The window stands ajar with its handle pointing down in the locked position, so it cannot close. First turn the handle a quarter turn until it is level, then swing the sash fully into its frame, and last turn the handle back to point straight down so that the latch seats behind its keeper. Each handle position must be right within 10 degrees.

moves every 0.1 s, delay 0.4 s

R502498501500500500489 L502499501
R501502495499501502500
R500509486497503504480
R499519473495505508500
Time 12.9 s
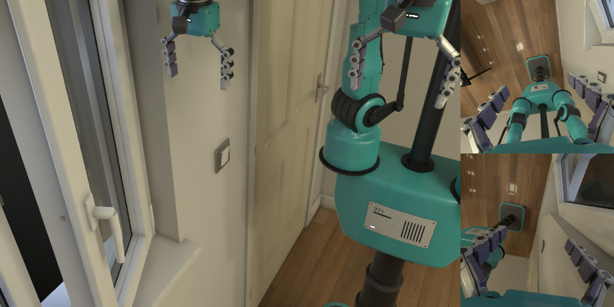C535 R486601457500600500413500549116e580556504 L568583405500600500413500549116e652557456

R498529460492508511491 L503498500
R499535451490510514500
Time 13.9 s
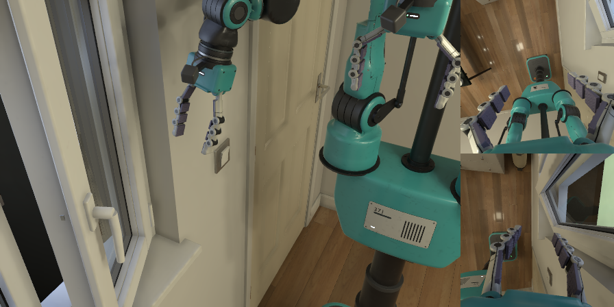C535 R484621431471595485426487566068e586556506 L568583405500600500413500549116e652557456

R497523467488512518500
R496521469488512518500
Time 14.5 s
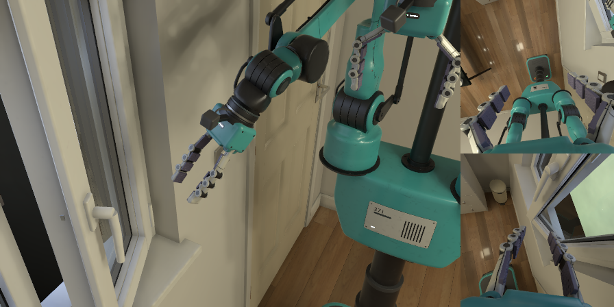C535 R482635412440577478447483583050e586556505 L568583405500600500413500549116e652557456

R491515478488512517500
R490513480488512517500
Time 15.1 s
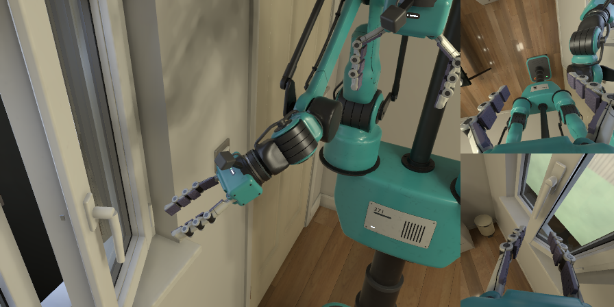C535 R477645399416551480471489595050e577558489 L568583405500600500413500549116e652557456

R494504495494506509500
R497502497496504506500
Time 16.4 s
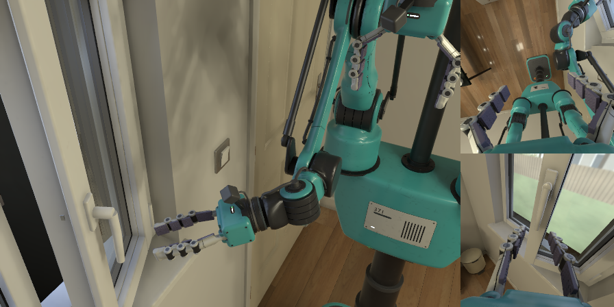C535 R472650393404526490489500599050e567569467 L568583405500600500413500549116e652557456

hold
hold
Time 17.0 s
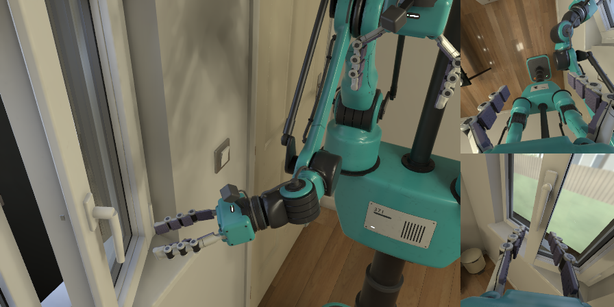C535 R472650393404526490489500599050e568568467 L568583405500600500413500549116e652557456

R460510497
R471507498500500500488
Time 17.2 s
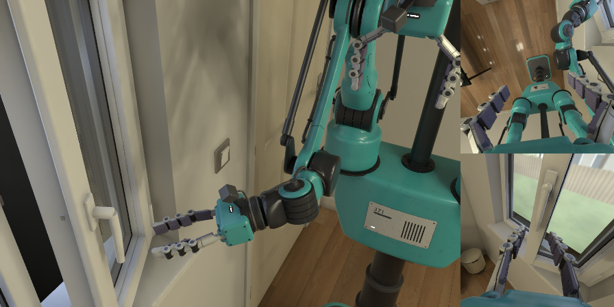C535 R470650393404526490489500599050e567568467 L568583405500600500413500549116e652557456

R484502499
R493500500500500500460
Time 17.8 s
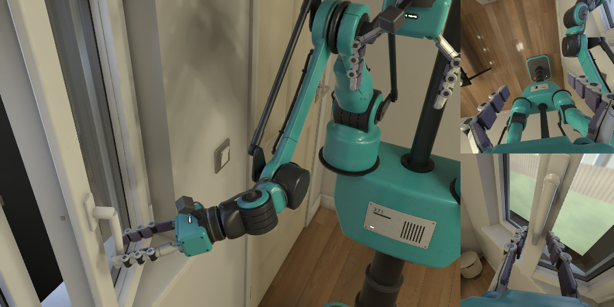C535 R452654391404526490489500599031e558574463 L567583405500600500413500549116e652557456

hold
hold
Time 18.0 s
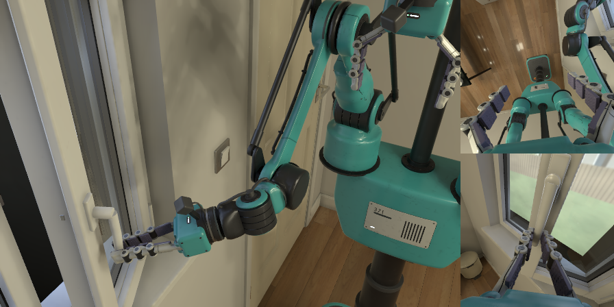C535 R452654391404526490489500599016e557575462 L568583405500600500413500549116e652557456

R501497509506499500500
R501496518513499499500
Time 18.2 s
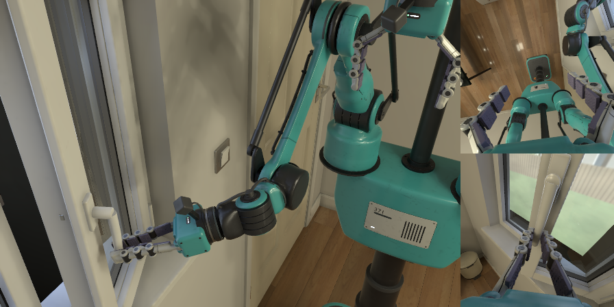C535 R452654391404526490490500599016e557575462 L568583405500600500413500549116e652557456

R502494529523500499500
R502491540532502498500
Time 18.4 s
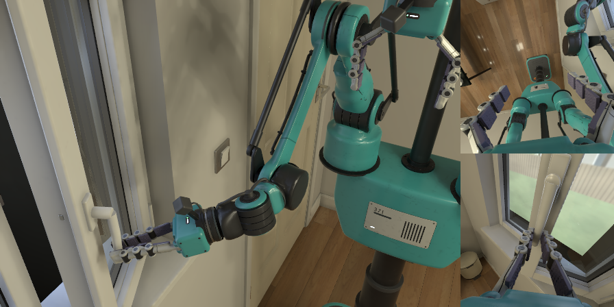C535 R452654391404526490490500599016e557575462 L568583405500600500413500549116e652557456

R503487545537503499500
R502484547539503499500
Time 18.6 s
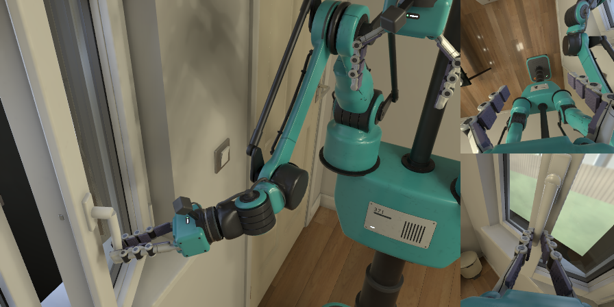C535 R451654391404526489489499599016e557575462 L568584405500600500413500549116e652557456

R502480544540503500500
R502477540539503500500
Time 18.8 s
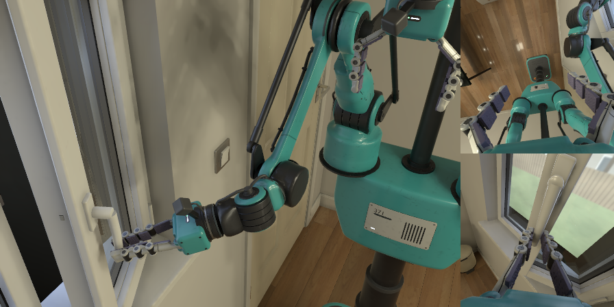C535 R452654393404528491487487598017e558573464 L568584403500600500413500548116e652557456

R502475537538503500500
R502473533538503500500 L501498504
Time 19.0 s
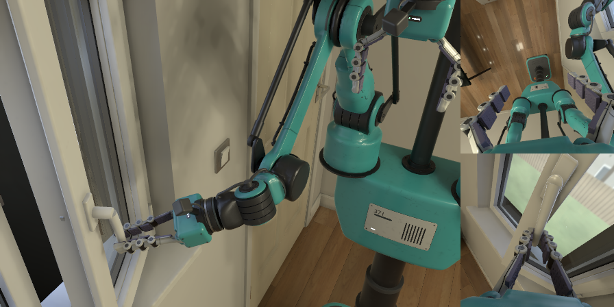C535 R452653398405531497486468594016e559571467 L568584404500600500413500549116e652557456

R502470530539502500500
R502468527539502500500
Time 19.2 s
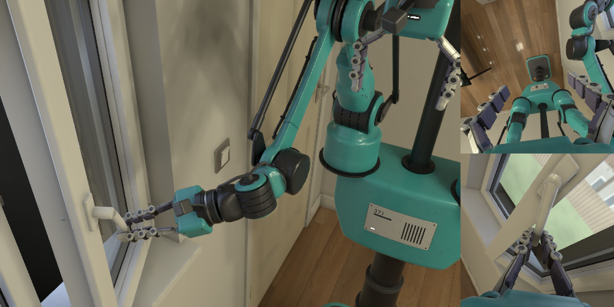C535 R453651403405532503485448584016e560570469 L568584404500600500413500549116e653557457

R502466524539502501500
R501465520539502501500
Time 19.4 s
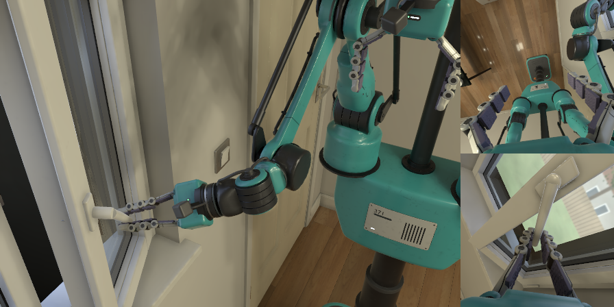C535 R453648406406532510484432572016e561569470 L568584404500600500413500549116e653557457

R501467516535502501500
R501469513531502502500
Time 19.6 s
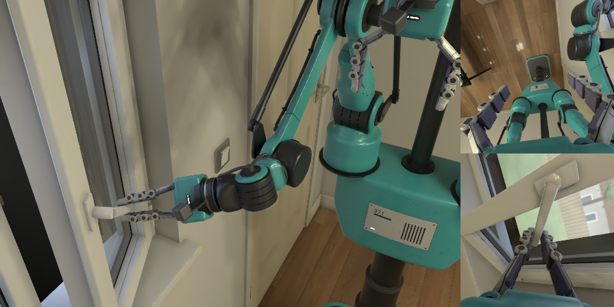C535 R453644409406531516483419556016e562568471 L568584404500600500413500549116e653557457

R501474510525502502500
R500478508519502502500
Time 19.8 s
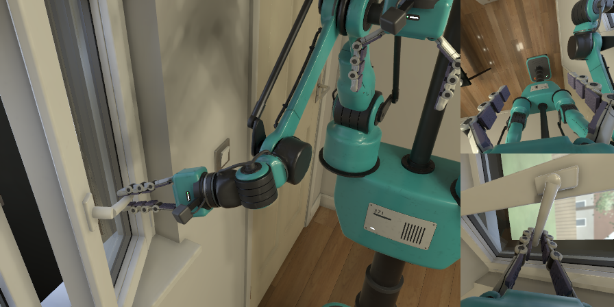C535 R453640412406528522482410539016e563568471 L568584404500600500413500549116e652557457

R494483507513504502500
R486487506508508502500
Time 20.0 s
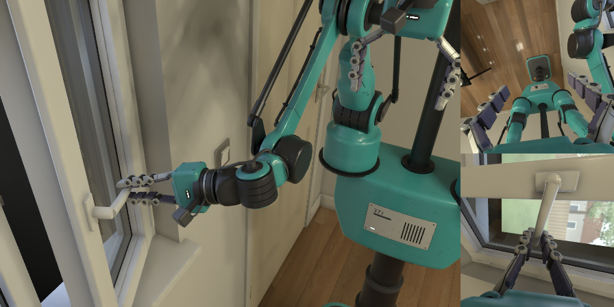C535 R453636413407524527481404521016e563568471 L568584404500600500413500549116e652557456

R474489506505513502500
R464490507504517502500 L502498503
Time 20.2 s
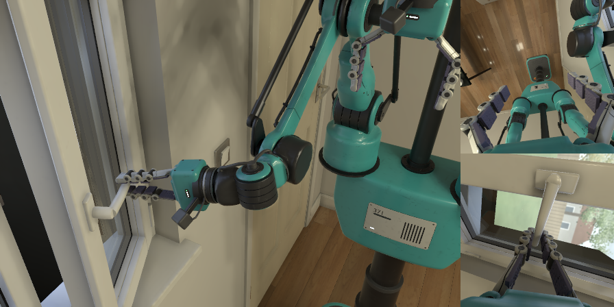C535 R453633413407521530481402510016e563568471 L567584404500600500413500549116e652557456

R458491509503520502500
R457491511503520502500
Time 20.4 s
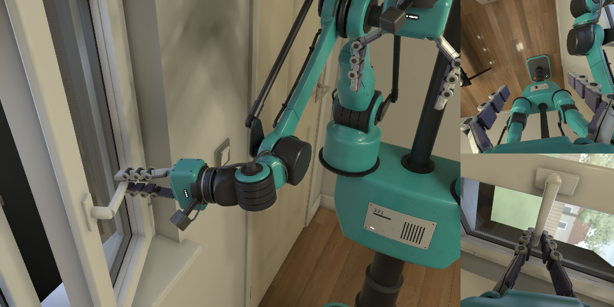C535 R453632413408520532481402505016e563568470 L568584405500600500413500549116e652557456

R461491513503518502500
R468491513503515502500
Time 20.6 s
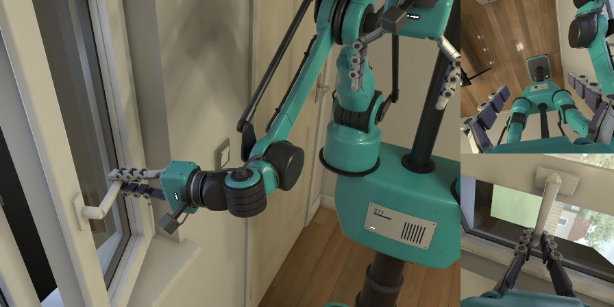C535 R449632413410520539481402505016e560571467 L568584405500600500413500549116e652557456

R477491512503511502500
R485491511503507502500
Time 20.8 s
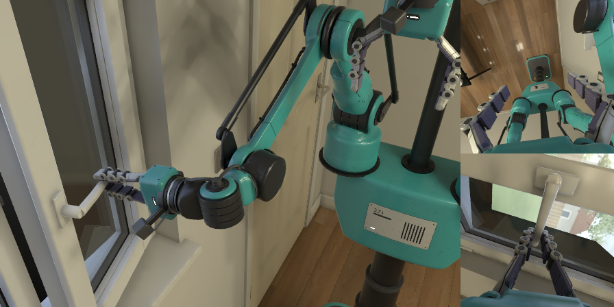C535 R441632413416520550481402507016e555576462 L567584404500600500413500549116e652557456

R492491510503505502500
R495491509
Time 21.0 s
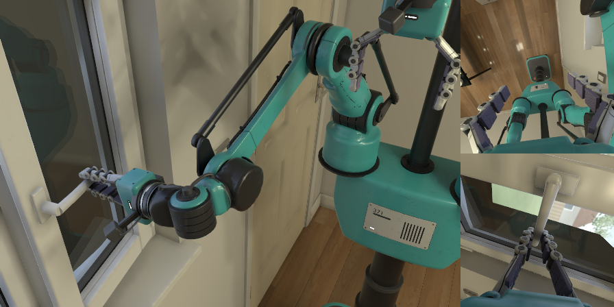C535 R436632414420520557482402509016e549583457 L567584404500600500413500549116e652557456

R497491509503503501500
R497491509503503501500
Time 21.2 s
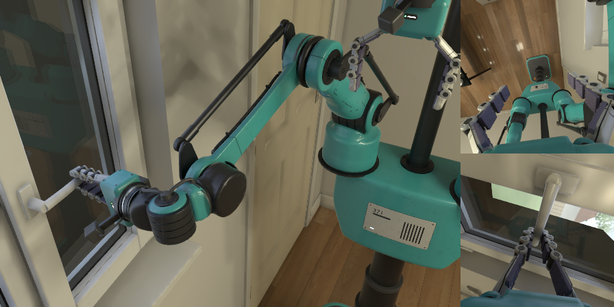C535 R430632415425520564483402510016e545588455 L567584405500600500413500549116e652557456

R497491509503503501500
R497491509503503501500
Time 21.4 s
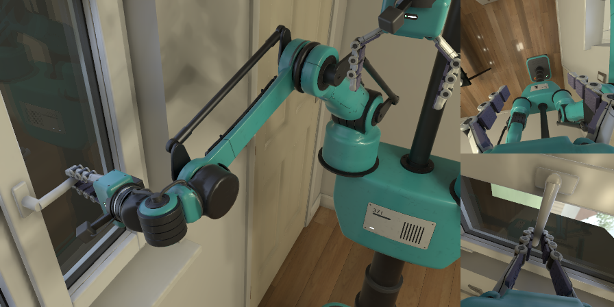C535 R428632415427519565484402511016e543591454 L567584405500600500413500549116e653557457

R497491509503503501500
R496491509503503501500
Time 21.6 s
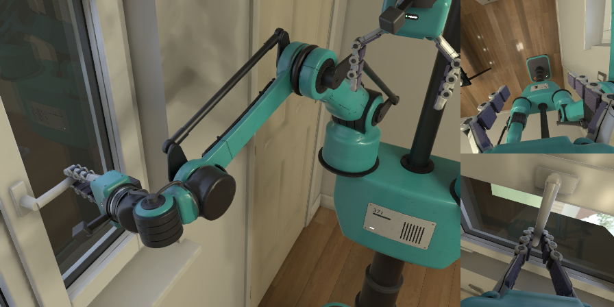C535 R428632416428519567484402511016e542592453 L567584405500600500413500549116e653557457

hold
hold
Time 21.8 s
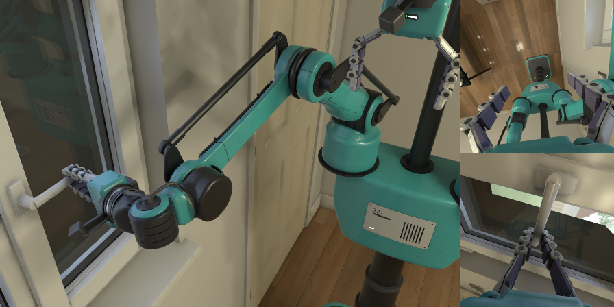C535 R427632416429519568484402511016e541593453 L567584405500600500413500549116e653557457

hold
L502498503
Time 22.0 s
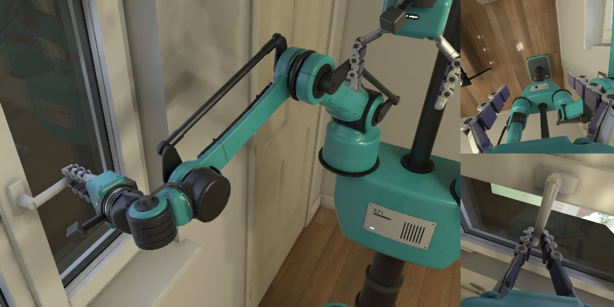C535 R427632416430519568484402511016e540594452 L568584405500600500413500549116e653557457

hold
hold
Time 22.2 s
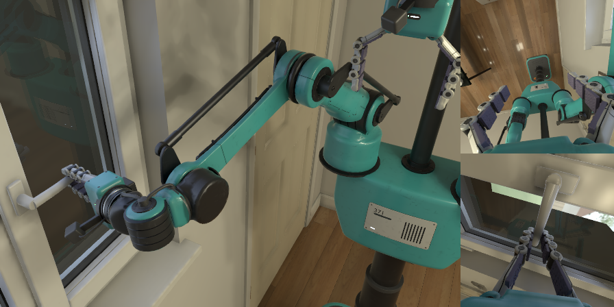C535 R427632416431519570484402511016e540596452 L568584405500600500413500549116e652557456

R496499507494499506500
R496508504485497511500
R495520500475497516500
R493533494467498518500
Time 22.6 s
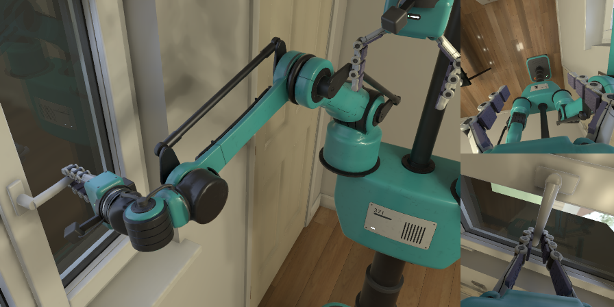C535 R427632416431519570484402511016e539596452 L568583404500600500413500549116e652557456

R491541488462500518500 L496500501
R489541482461500518500 L495500499
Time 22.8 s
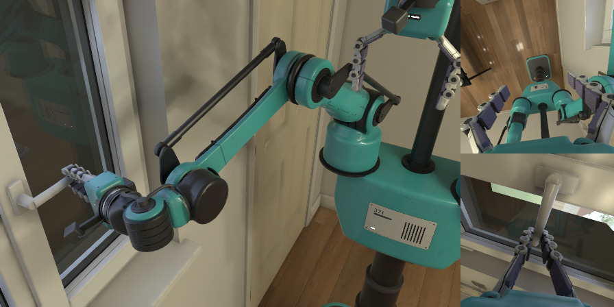C535 R427632416431519570485402512016e539596452 L568583404500600500413500549116e652557456

R488538476460499518500
R487535471461499518500
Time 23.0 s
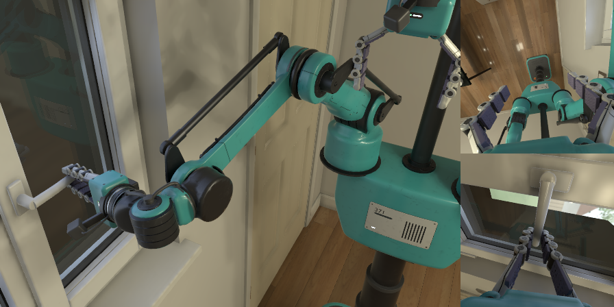C535 R427632416427519566493402520018e540594453 L569583405500600500413500549116e652557456

R487531465461498518500
R486526462461497519500
